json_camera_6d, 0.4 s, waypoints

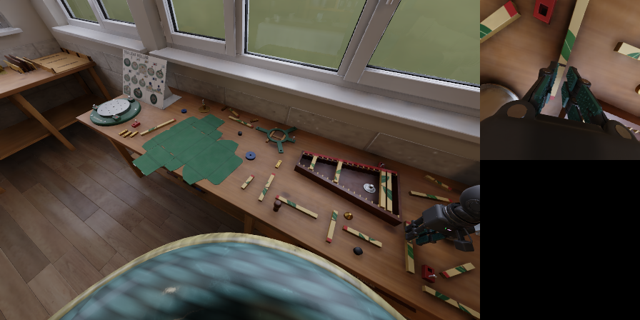R 607 257 592, 0 66 75, -87 -37 32, 19. Base. Head 15 49. Camera 1393, 0 -65 -76
{"arm": {"position": [0.607, 0.257, 0.592], "rotation": [-0.491, 0.653, -0.577, -0.871, -0.369, 0.324], "gripper": 0.019}, "base": [0.000, 0.000, 0.000], "head": [0.261, 0.859]}

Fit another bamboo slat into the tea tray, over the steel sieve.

{"arm": {"position": [0.608, 0.269, 0.604], "rotation": [-0.497, 0.650, -0.575, -0.868, -0.374, 0.328], "gripper": 0.019}, "base": [0.000, 0.000, 0.000], "head": [0.261, 0.859]}
